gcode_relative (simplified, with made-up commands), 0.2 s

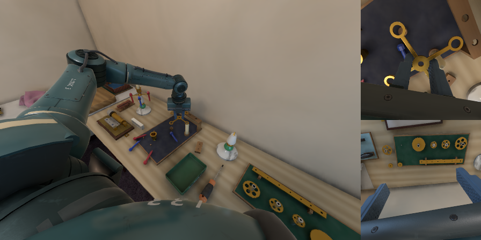R 363 -314 459, 0 0 -100, 0 100 0, 110. L 525 323 141, 12 8 -99, 53 -85 0, 27. Base. Head 32 42. Camera 100 45 577, 63 40 -67, 54 -84 0

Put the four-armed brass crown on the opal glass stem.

T2 G91 G1 X1.4 Y-39.1 Z28.2 A0.0 B-0.1 C0.7 S0.4
